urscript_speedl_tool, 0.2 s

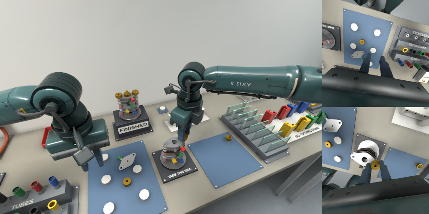R 77 377 348, -1 100 -1, 62 2 78, 25. L -173 347 222, 0 100 1, -93 0 -36, 26. Base. Head 0 37. Camera 504, 0 60 80, 100 0 0

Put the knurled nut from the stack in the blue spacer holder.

speedl(in_tool([0.002, 0.004, -0.047, 0.00, 0.00, 0.00]), a=5) # right
rq_move(207) # right
speedl(in_tool([0.000, 0.000, 0.000, 0.00, 0.00, 0.00]), a=5) # left
rq_move(195) # left
set_base([0.000, 0.000, 0.00])
set_head([0.00, 0.00])
